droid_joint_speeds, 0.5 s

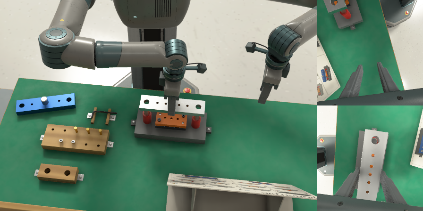R joints 103 9 -93 102 -78 86 10, 515 66 1004, 1 0 -100, 99 -15 1, 56. L joints 114 63 -99 114 -75 97 -57, 516 369 1057, 0 0 -100, -95 31 0, 41. Torso joints 666. Base. Camera 1268 0 2117, -56 1 -83, 2 100 0

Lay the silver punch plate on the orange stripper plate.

[0.00, 0.00, 0.00, 0.00, 0.00, 0.00, -0.01, 0.64, 0.01, 0.00, 0.00, 0.00, 0.00, 0.01, 0.00, 0.68, -0.004, 0.000, 0.000, 0.000]
